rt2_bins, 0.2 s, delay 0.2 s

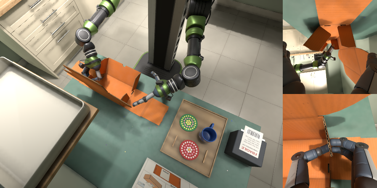R 575 -147 50, 62 4 -78, 2 -100 -4, 0, tips 0 -5 126, 12 7 129, -12 9 132. L 504 146 113, 12 -82 -56, 98 2 18, 126, tips 0 102 128, 12 -102 128, -12 -102 129. Base. Camera 765 316 753, -33 -23 -91, -48 88 -5

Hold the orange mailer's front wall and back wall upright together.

0 128 128 128 128 129 128 255 128 128 129 128 128 128 128 128 128 128 128 128 128 128 128 0 128 128 128 128 128 128 128 128 128 128 128 128
